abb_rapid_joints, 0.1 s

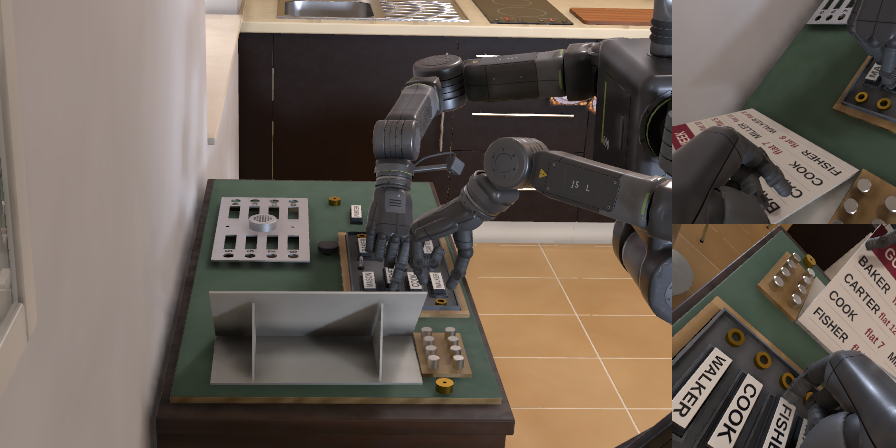R joints 83 21 -91 94 86 -51 -21, 444 61 47, 11 -5 -99, 0 100 -5, 42, tips 15 8 124, 15 84 125, 6 45 63, -10 43 56, -22 42 51. L joints 95 84 -90 127 78 -57 22, 402 301 145, 0 0 -100, -91 41 0, 14, tips 15 -26 124, 15 -68 125, 7 -43 74, -10 -40 66, -21 -39 59. Torso joints 282. Base. Camera 607 1761 804, -4 -93 -37, -100 3 3
T_ROB_R: MoveAbsJ [82.5,20.6,-91.3,93.7,85.6,-51.4,-20.5], vmax, fine, tool0;
T_ROB_R: g_MoveTo 41.7;
T_ROB_R: Set_thumb [15.3,8.0,124.2];
T_ROB_R: Set_index [15.2,84.2,125.3];
T_ROB_R: Set_middle [6.5,45.4,62.7];
T_ROB_R: Set_ring [-10.0,43.4,55.6];
T_ROB_R: Set_little [-22.0,42.1,50.9];
T_ROB_L: MoveAbsJ [95.0,84.2,-90.1,127.3,77.9,-56.9,22.4], vmax, fine, tool0;
T_ROB_L: g_MoveTo 14.4;
T_ROB_L: Set_thumb [14.9,-26.3,123.8];
T_ROB_L: Set_index [15.4,-68.1,125.4];
T_ROB_L: Set_middle [6.5,-43.3,74.3];
T_ROB_L: Set_ring [-9.8,-40.4,66.0];
T_ROB_L: Set_little [-21.3,-39.2,59.4];
Set_torso [281.7];
Set_base [0.0,0.0,0.0];

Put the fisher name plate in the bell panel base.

T_ROB_R: MoveAbsJ [83.1,20.4,-93.0,93.9,84.9,-49.8,-19.2], vmax, fine, tool0;
T_ROB_R: g_MoveTo 26.7;
T_ROB_R: Set_thumb [15.8,18.9,124.0];
T_ROB_R: Set_index [16.0,73.2,124.6];
T_ROB_R: Set_middle [6.5,45.0,62.9];
T_ROB_R: Set_ring [-10.2,42.9,55.8];
T_ROB_R: Set_little [-21.3,41.3,51.6];
T_ROB_L: g_MoveTo 14.7;
T_ROB_L: Set_thumb [15.0,-26.7,123.8];
T_ROB_L: Set_index [15.3,-68.3,125.3];
T_ROB_L: Set_middle [6.5,-43.4,74.0];
T_ROB_L: Set_ring [-9.8,-40.4,65.8];
T_ROB_L: Set_little [-20.7,-39.1,58.8];
Set_base [0.1,0.0,0.0];
